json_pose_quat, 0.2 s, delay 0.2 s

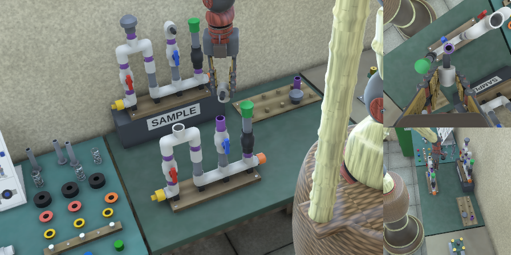R 479 184 334, 1 0 -100, 45 89 0, 32. Base. Camera -493 565 1087, 73 -21 -65, -34 -94 -9
{"arm": {"position": [0.479, 0.184, 0.334], "rotation": [0.003, 0.234, 0.972, 0.001], "gripper": 0.032}, "base": [0.000, 0.000, 0.000]}

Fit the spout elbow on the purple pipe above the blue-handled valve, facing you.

{"arm": {"position": [0.445, 0.207, 0.339], "rotation": [-0.001, 0.080, 0.997, 0.001], "gripper": 0.001}}
